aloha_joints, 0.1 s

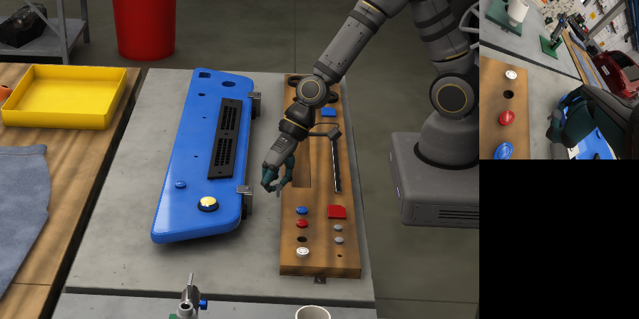R joints 25 21 43 125 35 8 -66, 441 170 74, 0 0 -100, 71 70 0, 7, tips 15 25 90, 15 52 91, 5 37 57. Torso joints 526. Base. Camera 454 1587 969, 4 -86 -50, -100 -6 2
[0.437, 0.374, 0.753, 2.185, 0.608, 0.143, -1.154, 0.08, 0.015, 0.025, 0.090, 0.015, 0.052, 0.091, 0.005, 0.037, 0.057, 0.526, 0.000, 0.000, 0.000]

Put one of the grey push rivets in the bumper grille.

[0.468, 0.493, 0.635, 1.989, 0.509, 0.278, -1.204, 0.00, 0.015, 0.028, 0.089, 0.016, 0.048, 0.090, 0.005, 0.037, 0.055, 0.526, 0.000, 0.000, 0.000]
